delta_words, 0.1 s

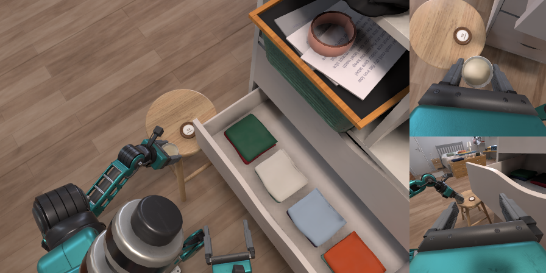R -3 972 141, -12 17 98, 99 -5 13, 94. L -189 1148 429, 42 82 38, 67 0 -74, 63. Camera 1721, -6 92 39, 100 6 0

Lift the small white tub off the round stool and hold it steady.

R left 24 down 44 away 5 tipaway 1 cw 1 tipleft 1 L right 19 up 8 near 41 cw 7 close 10
